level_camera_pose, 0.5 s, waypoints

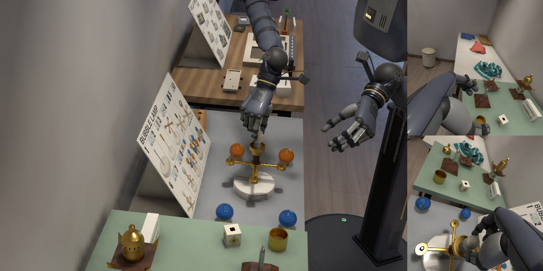R 179 855 1336, 0 100 0, -54 0 -84, 16, tips 15 24 124, 15 66 126, 6 44 69, -10 41 62, -22 40 55. L 326 714 1110, -77 63 -7, -6 4 100, 64, tips 15 -7 125, 24 -86 125, 6 -86 125, -10 -40 66, -21 -39 60. Camera 1864, 1 54 84, 100 -2 0
R545714584500600500446500416016t500500500i500500500m500500500r500500500l500500500 L581678528423563493494504600064t500500500i500500500m500500500r500500500l500500500

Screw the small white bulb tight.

R545714584500600500446500416005t484509500i516492500m500500499 L581678527423563493494504600064
